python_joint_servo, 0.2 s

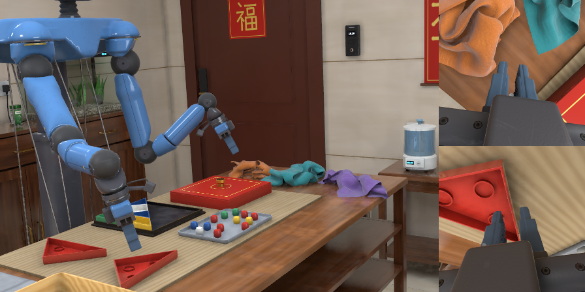R joints 25 50 43 14 -89 105, 680 -434 887, 16 19 -97, -77 64 0, 22. L joints 36 2 130 0 -106 -2, 413 454 952, 35 26 -90, 55 -83 -2, 13. Torso joints 663. Base. Camera 1698 -1468 1386, -57 80 -18, 82 57 -6
right.servo_j([0.432, 0.878, 0.747, 0.237, -1.558, 1.832])
right.gripper.move(0.022)
left.servo_j([0.620, 0.042, 2.269, -0.002, -1.858, -0.041])
left.gripper.move(0.013)
torso.move(0.663)
base.move(0.000, 0.000, 0.000)

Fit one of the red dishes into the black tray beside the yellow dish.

left.servo_j([0.620, 0.043, 2.266, -0.003, -1.855, -0.041])
